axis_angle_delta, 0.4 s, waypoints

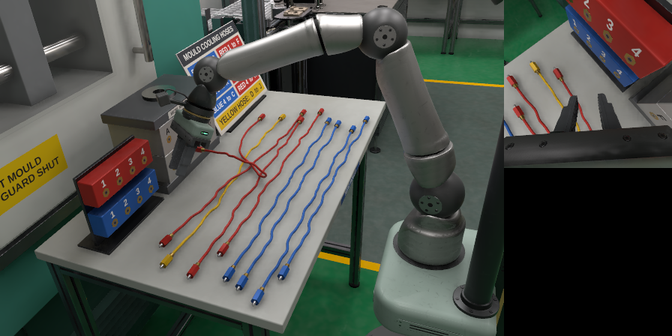R 591 194 129, 30 40 -87, 81 -58 0, 29. Base. Camera 47 943 664, 37 -77 -52, -92 -39 -8

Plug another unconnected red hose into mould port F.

position: -1.7 9.8 -6.6; rotation: 0.00 0.00 1.00 27.3
